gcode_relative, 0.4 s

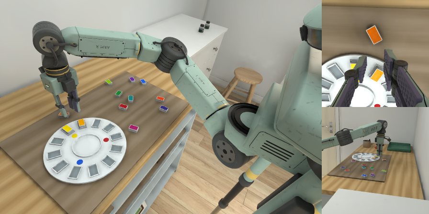R 750 188 71, -1 0 -100, 2 -100 0, 30. Base. Camera 274 431 543, 34 -66 -67, -82 -55 12

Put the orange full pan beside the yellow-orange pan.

G91 G1 X32.9 Y3.6 Z-10.8 A-0.4 B-0.2 C22.1 S29.5
